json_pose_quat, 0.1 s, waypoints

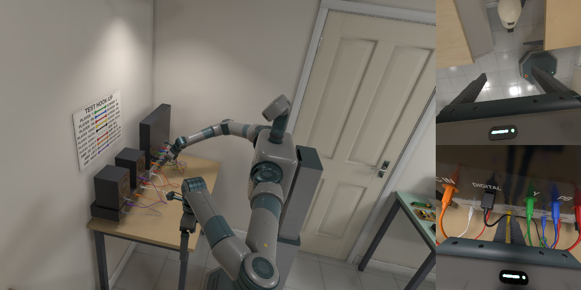R 741 -420 863, 55 0 -83, 0 -100 -1, 11. L 332 421 1116, 0 0 -100, 0 -100 0, 128. Base. Camera 209 1126 1918, 8 -88 -46, -98 -16 13
{"right": {"position": [0.741, -0.420, 0.863], "rotation": [0.003, -0.957, 0.003, -0.289], "gripper": 0.011}, "left": {"position": [0.332, 0.421, 1.116], "rotation": [0.000, 1.000, 0.000, -0.001], "gripper": 0.128}, "base": [0.000, 0.000, 0.000]}

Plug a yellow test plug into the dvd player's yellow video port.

{"right": {"position": [0.754, -0.420, 0.863], "rotation": [0.000, -0.957, 0.002, -0.291], "gripper": 0.000}, "left": {"position": [0.332, 0.420, 1.116]}, "base": [0.000, 0.000, -0.001]}
